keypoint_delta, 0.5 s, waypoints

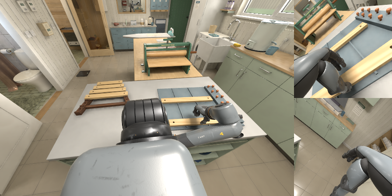R 540 247 -85, 0 100 0, 99 0 12, 96, tips 17 -13 122, 29 106 123, 6 107 125, -18 107 121. L 327 516 345, 1 100 0, 6 -1 -100, 45, tips 17 -16 124, 26 -77 125, 6 -77 125, -13 -40 67. Base. Head 83 45. Camera 587, 0 70 71, 100 0 0

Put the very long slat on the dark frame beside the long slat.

R500500500 L501530504500498493500500502t500500500i500500500r500500499 B500500500
